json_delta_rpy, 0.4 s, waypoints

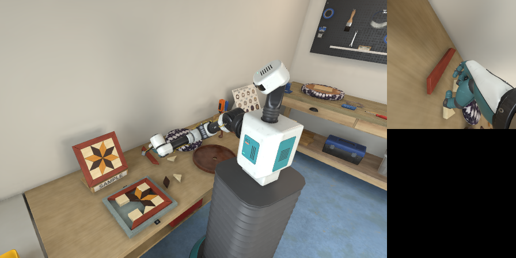R 277 -579 55, -39 -8 -92, 19 -98 0, 24, tips 17 20 107, 17 74 108, 6 43 74, -10 40 66, -21 39 59. Base. Camera 679 486 884, -46 -74 -48, -87 50 7

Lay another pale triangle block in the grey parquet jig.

{"arm": {"position": {"x": -84.0, "y": -50.7, "z": -12.8}, "rotation": {"roll": -1.7, "pitch": 9.4, "yaw": -26.1}, "grip": 0.26, "thumb": {"thumb_x": 0.0, "thumb_y": 0.1, "thumb_z": 0.0}, "index": {"index_x": 0.0, "index_y": 0.1, "index_z": 0.0}, "middle": {"middle_x": 0.0, "middle_y": 0.0, "middle_z": -0.5}, "ring": {"ring_x": -0.1, "ring_y": 0.2, "ring_z": 0.0}, "little": {"little_x": 0.3, "little_y": 0.0, "little_z": 0.0}}}
